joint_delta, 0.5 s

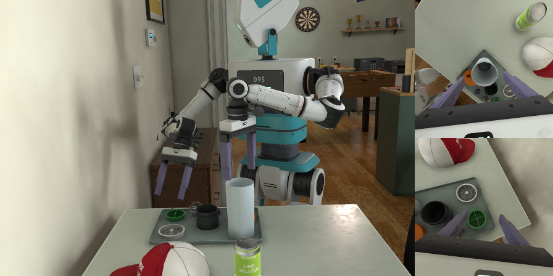R joints 37 34 -49 109 -153 85 48, 541 -170 93, 51 2 -86, 5 -100 0, 92. L joints 75 20 -61 79 -109 110 135, 529 118 219, 0 0 -100, 99 -13 0, 114. Torso joints 376. Base. Camera 1534 699 603, -80 -55 -23, -56 83 -5

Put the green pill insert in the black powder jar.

R486465473462455468516500 L499500501501500500499500 B500500500
